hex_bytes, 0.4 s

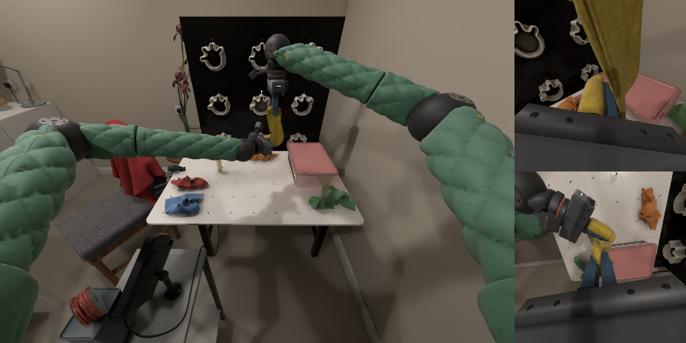R 70 255 751, 1 100 0, -10 0 99, 6. L 74 391 773, 61 17 77, 72 30 -63, 4. Base. Head 2 36. Camera 636, 0 60 80, 100 0 0

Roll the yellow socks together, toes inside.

800800800800800800EFB88A7E88137E58D8B62FFF800800800800800
